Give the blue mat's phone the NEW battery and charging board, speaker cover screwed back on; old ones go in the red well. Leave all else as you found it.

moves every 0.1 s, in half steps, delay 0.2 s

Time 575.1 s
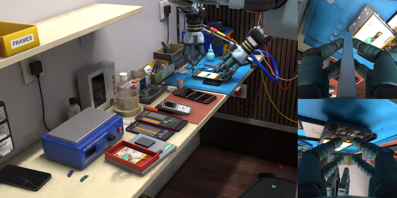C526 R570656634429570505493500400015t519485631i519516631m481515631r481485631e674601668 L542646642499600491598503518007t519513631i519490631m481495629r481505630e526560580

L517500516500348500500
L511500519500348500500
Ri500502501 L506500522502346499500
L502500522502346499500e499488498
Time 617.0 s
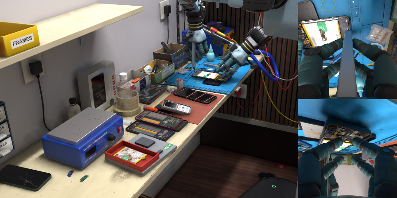C526 R570656634429570505493500400014t518485631i519515631m481515631r481486631e674601668 L547646655505600505417502556007t518513631i519490631m481495630r481505630e531558584

L472500496502346499500
Rt501500500i500497500 L475500494500350500500
L481502493500386500500
L490506495500434500500
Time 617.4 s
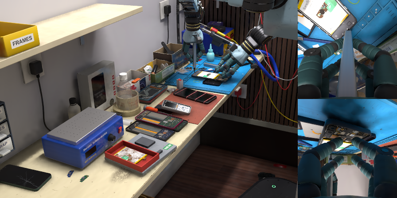C526 R570656634429570505493500400014t518485632i519515632m481515631r481486631e674601668 L543646656500600508404502471007t518513631i519490631m481495630r481505630e531555585

L495512496
L501516497
L502514499
L502510499
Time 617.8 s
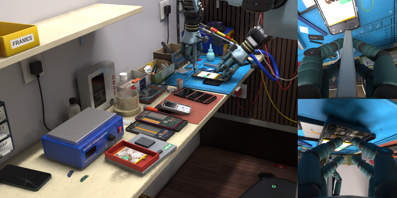C526 R570656634429570505493500400014t518485631i519515632m481515631r481486631e674601668 L541647655497600507423502437007t518513631i519490631m481495630r481505630e532553586

Ri500498499
hold
Rt501500499
hold
Rt501500500 L502510499500510500500
L504510502500530500500
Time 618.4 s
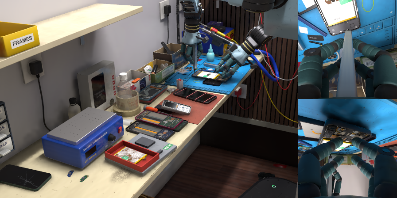C526 R570656634429570505493500400014t519485631i519515631m481515631r481486631e674601668 L541647655497600506423502437007t518513631i519490631m481495630r481505630e533554586

L510510505500560500500
L516510507500598500500
L521510504500626500500
L523510500502642499500
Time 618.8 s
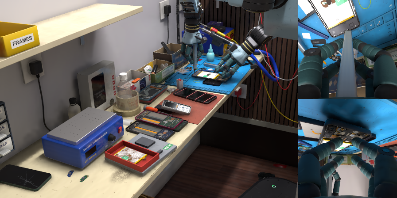C526 R570656634429570505493500400014t519485631i519515631m481515631r481486631e674601668 L542647656498600506412502453007t518513631i519490631m481495630r481505630e533555586

Ri500497500 L524510493502648499500e494518494
L523510488502648499500
L523510484500650500500
L520510479500650500500
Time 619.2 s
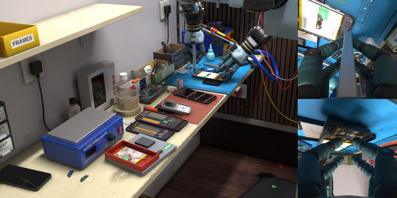C526 R570656634429570505493500400014t519485631i519515631m481515631r481486631e674601668 L546647656504600506404502529007t518512631i519490631m481495630r481505630e532558585

L516510476500650500500
L509508473500650500500
Rt501500501i500497501 L504508472500650500500
L497508472500650500500
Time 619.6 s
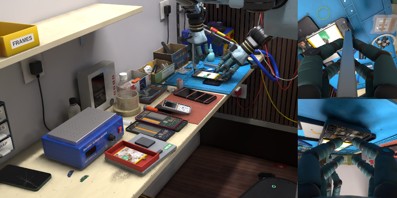C526 R570656634429570505493500400014t519485631i519515631m481515631r481486631e674601668 L549647653507600501459502591007t518513631i519490631m481495630r481505630e531560585

L491508473499650498500
L487508475497650499500
Ri500498500 L482508478497648499500
L477508481500648500500e494496494
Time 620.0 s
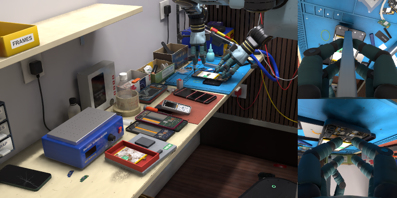C526 R570656634429570505493500400013t519485632i519514632m481515631r481486631e674601668 L549647648505600496541502591007t518513631i519490631m481495630r481505630e530562584

Ri500498499 L475508485500648500500e493496492
L473508491498650501500
Ri500498499 L473510498498650501500
Rt501500499 L472508503498650501500
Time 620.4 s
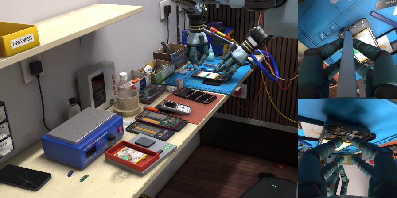C526 R570656634429570505493500400014t519485632i519515631m481515631r481486631e674600668 L545648645500600494595502530007t518513631i519490631m481495630r481505630e529561582

L472508508498650501500
Rt501500500 L475508513498650501500
L480508517498650501500
Ri500499500 L484508519498648501500
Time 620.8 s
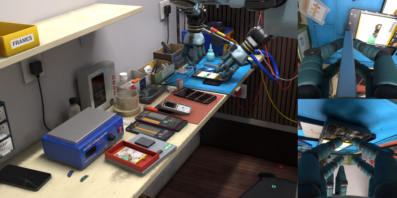C526 R570656634429570505493500400014t519485631i519514631m481515631r481486631e674600668 L541648646495600496586503449007t518513631i519490631m481495630r481505630e528561581

L489508521499640503500
L494508518499618503500
L498506513499588503500
L498500508498554501500
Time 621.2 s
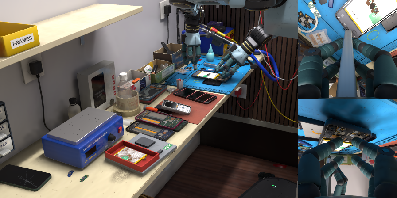C526 R570656634429570505493500400014t519485631i519515631m481515631r481486631e674600668 L539648650493600502521503402007t518513631i519490631m481495630r481505630e528562581

L498494501498518501500
L499490494498478501500
L501488486499440503500
Rt501499501i500498501 L504492479501400502500e498486501
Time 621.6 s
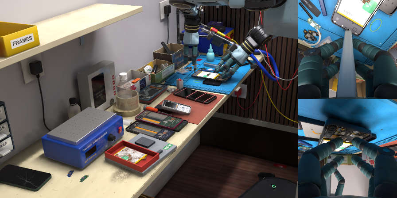C526 R570656634429570505493500400014t519486631i519515631m481515631r481486631e674600668 L538647652494600503493502400007t518513631i519489631m481495630r481505630e528563581

L505496478500372500500e501486502
L513500478500354500500t501484493i499525486
L516500481500348500500i499525486
L523500484500346500500i499525486
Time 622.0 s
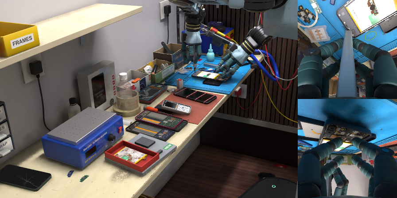C526 R570656634429570505493500400013t519485631i519515631m481515631r481486631e674601668 L539646648493600499547503412007t518513631i519489631m481495630r481505630e527561581

L523500488500346500500i499525486
L525500494500348500500i499525486
Rt501499500i500499500 L525500499502348499500i499525486
L525500503502348499500
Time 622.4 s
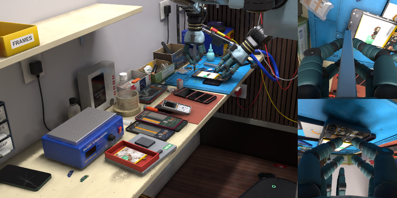C526 R570656634429570505493500400013t519485631i519515631m481515631r481486631e674601668 L542646646496600494598503481007t519513631i519489631m481495630r481505630e528560582

L524500509502346499500e506496506
L521500515500346500500
L517498520500346500500
L514500522500348500500
